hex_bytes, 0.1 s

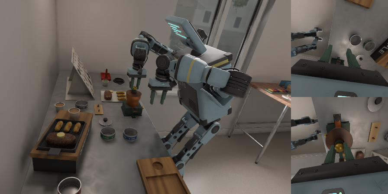R 6 459 1094, -1 100 0, -91 -1 -41, 26. L 126 414 845, -1 100 0, -95 -1 -31, 46. Base. Camera 637, 7 43 90, 99 -16 0

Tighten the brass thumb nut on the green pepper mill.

8018008008067E57E39FA800800800800800800960800800800
